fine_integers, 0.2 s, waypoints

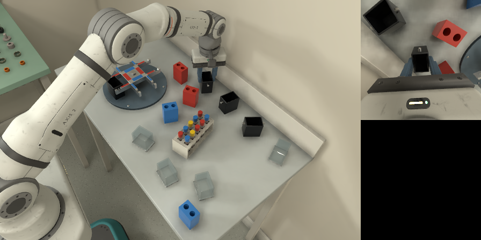R 734 186 63, 1 0 -100, -90 43 -1, 39. Base. Camera 230 -432 818, 33 52 -79, 85 -53 1
73360,18633,6270,-16737,26535,-60,3925,0,0,0

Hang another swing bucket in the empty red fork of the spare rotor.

73286,18658,10033,-16733,26529,-64,3025,-12,0,1
